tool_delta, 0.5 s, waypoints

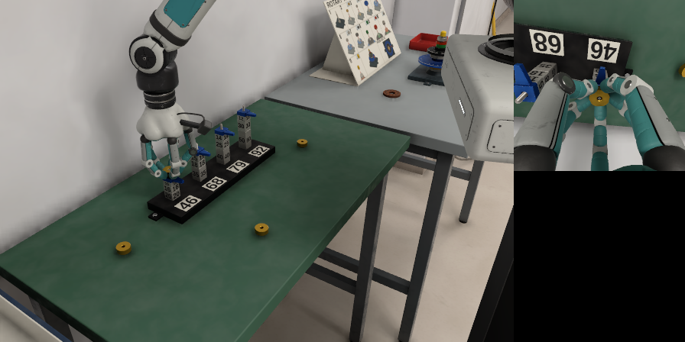R -192 507 831, 0 100 0, -99 0 -17, 21, tips 0 -17 145, 16 -6 146, 13 13 146, -10 17 146, -19 -4 146. Base. Camera 599, -1 53 85, 100 2 0

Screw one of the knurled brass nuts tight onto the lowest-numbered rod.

R499501499500500621486t500518489i472512479m479482482r515475481l530504479 B500500500
